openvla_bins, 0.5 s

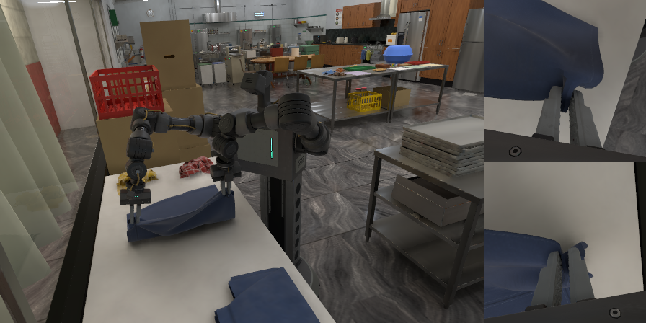R -420 228 1190, -10 97 23, -93 -1 -36, 9. L -64 117 1205, -1 84 55, 94 -18 29, 11. Base. Camera 1604, -5 -92 -40

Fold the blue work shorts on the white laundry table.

118 98 143 136 123 146 12 111 78 153 141 126 131 13 128 128 128
